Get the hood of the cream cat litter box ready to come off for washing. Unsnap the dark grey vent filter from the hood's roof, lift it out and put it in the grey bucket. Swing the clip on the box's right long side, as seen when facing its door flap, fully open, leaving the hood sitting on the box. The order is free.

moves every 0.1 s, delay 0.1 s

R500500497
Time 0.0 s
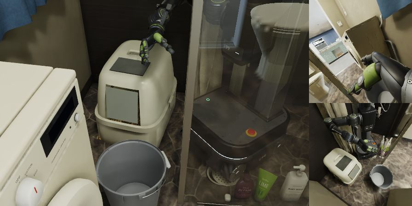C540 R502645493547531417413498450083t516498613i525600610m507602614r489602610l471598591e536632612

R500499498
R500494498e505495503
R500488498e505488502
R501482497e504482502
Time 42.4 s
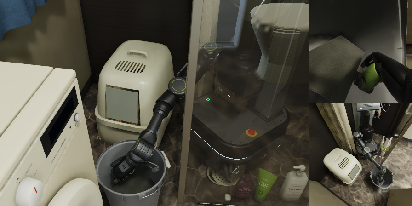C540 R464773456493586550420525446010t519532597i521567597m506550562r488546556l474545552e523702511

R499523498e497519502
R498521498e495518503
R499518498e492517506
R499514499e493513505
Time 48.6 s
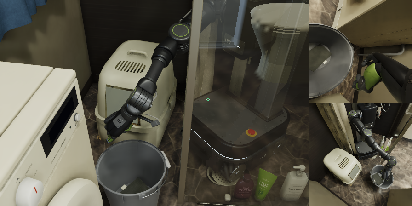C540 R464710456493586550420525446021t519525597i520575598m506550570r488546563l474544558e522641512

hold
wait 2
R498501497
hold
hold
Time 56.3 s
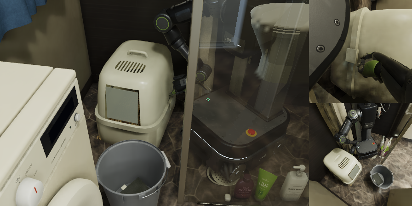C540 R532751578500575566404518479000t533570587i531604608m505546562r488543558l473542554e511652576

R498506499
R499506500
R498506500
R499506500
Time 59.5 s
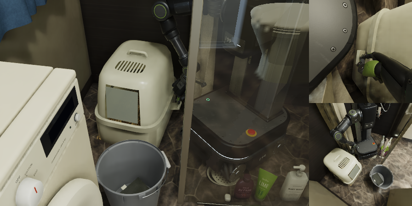C540 R539757575534577555421555473000t533570587i534602608m505546562r488543558l473542554e510641582

R502508500499500494500i501502499
R502508502i502503499
R502507503
R502506505i504506498
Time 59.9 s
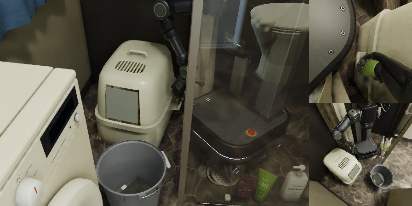C540 R538758574538577551423557471000t533570587i529598609m505546562r488543558l473542554e509640583

R501505505
R501504505i504507498
Ri504508497
Ri503509497
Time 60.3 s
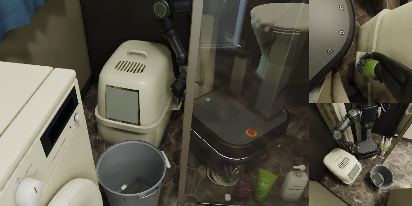C540 R538758574538577551424558470000t533570587i530598609m505546562r488543558l473542554e510640583

hold
Ri503510496
hold
R502506503i502511496
R503507502i502512495
R504509502i503513495
R500501500500500500500
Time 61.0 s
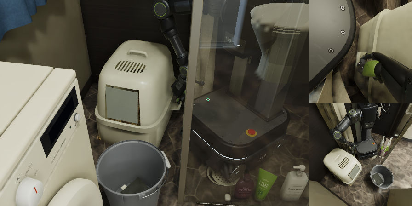C540 R538758574538577551424557470000t533570587i529600609m505546562r488543558l473542554e510640583

R499500501i505514494
Ri502505497
Ri498495502
Ri498493503
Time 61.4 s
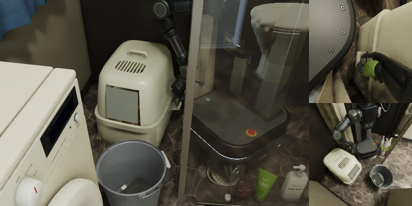C540 R538758574538577551424557470000t533570587i533612604m505546562r488543558l473542554e510640584

Ri498494503
hold
hold
hold
R499496500
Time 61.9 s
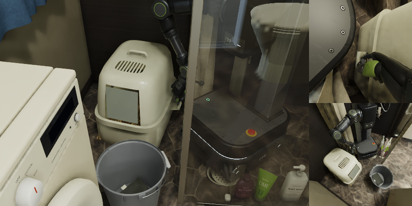C540 R538758574538577551424558470000t533570587i530605607m505546562r488543558l473542554e510640583

R499490499
R499483497
R499477494501500501500
R498473486502500504500e505487512
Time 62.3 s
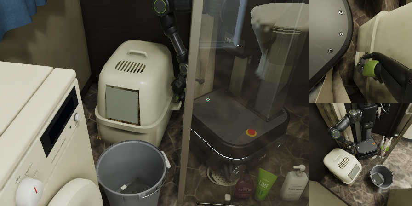C540 R538754574538577551424557470000t533570587i530605607m505546562r488543558l473542554e510636586

R497473478503500507500e501492504
R495473470504500509500
R494473463505500511500
R494473460505500512500
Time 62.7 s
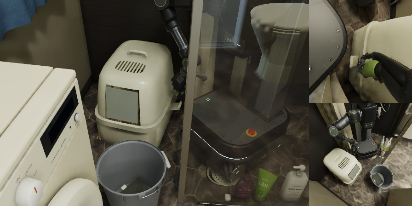C540 R536742566531579554419551472000t533570587i530605607m505546562r488543558l473542554e510632587

R493474460505500512500
R493476462505500511500
R494478466504500510500
R497483473503500508500
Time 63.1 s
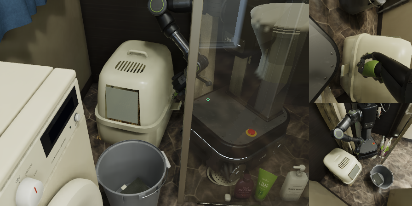C540 R533732551519579558412540475000t533570587i530605607m505546562r488543558l473542554e504634571

R498489481502500506500
R499496490
R499500496
hold
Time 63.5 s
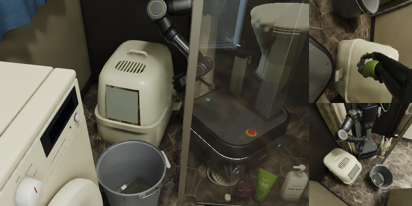C540 R531725542511578561408531477000t533570587i530605607m505546562r488543558l473542554e502635563

hold
hold
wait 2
Rt500495506i499499500m500499503
Rt497478519i498498501m500500520r500496512l501498504
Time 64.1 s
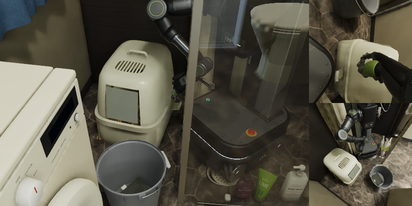C540 R531725541511578561408531477000t533570587i530605607m505546562r488543558l473542554e502635562

Rt491454526i496497502m500519544r499503537l500499522
Rt487441521i496497503m501547548r499530552l498519540
Rt487450510m501552532r502558540l496550535
Rt490466501m501540510r502553518l497555516
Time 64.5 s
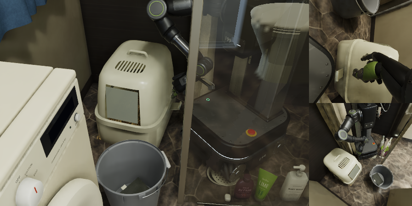C540 R531725541511578561408531477017t529543609i527603608m505551595r486539582l474538567e502635562

Rt494482497m501520499r499532500l500536499
Rt497492498r499512497l501513495
Rr500506498l501506497
Rm500501500r500506498
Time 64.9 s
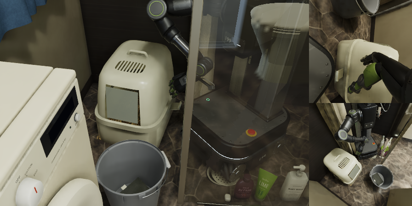C540 R531725541511578561408531477083t517500614i525599610m507601614r489596612l471593593e502635563

Rl500502499
Rl500501499
Rl500501499
hold
Rl500501500
